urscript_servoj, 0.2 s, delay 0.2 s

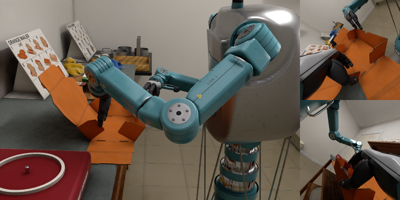R joints -3 17 -6 121 88 -61 -67, 367 -60 872, 23 68 -69, 22 66 72, 60, tips 15 11 124, 21 84 125, 4 87 126. L joints 55 31 -41 94 75 -81 -50, 517 124 885, 14 0 -99, -2 100 0, 37, tips 15 -22 124, 21 -71 125, 4 -77 125. Torso joints 273. Base. Camera 361 1126 1317, 0 -94 -33, -100 -1 4
servoj([-0.0533, 0.2882, -0.0981, 2.1052, 1.5376, -1.0720, -1.1763]) # right
rq_move(96) # right
set_thumb([0.015, 0.011, 0.124]) # right
set_index([0.021, 0.084, 0.125]) # right
set_middle([0.004, 0.087, 0.126]) # right
servoj([0.9550, 0.5403, -0.7112, 1.6400, 1.3133, -1.4053, -0.8698]) # left
rq_move(156) # left
set_thumb([0.015, -0.022, 0.124]) # left
set_index([0.021, -0.071, 0.125]) # left
set_middle([0.004, -0.077, 0.125]) # left
set_torso([0.273])
set_base([0.000, 0.000, 0.0000])

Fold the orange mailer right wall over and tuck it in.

servoj([-0.0368, 0.2210, -0.1707, 2.0583, 1.5032, -1.0280, -1.2250]) # right
rq_move(95) # right
set_thumb([0.015, 0.009, 0.124]) # right
set_middle([0.004, 0.084, 0.125]) # right
servoj([0.9299, 0.5241, -0.7238, 1.5846, 1.2949, -1.3647, -0.9244]) # left
rq_move(211) # left
set_thumb([0.015, -0.030, 0.124]) # left
set_index([0.021, -0.061, 0.125]) # left
set_middle([0.004, -0.064, 0.125]) # left
set_base([0.000, 0.000, -0.0002])
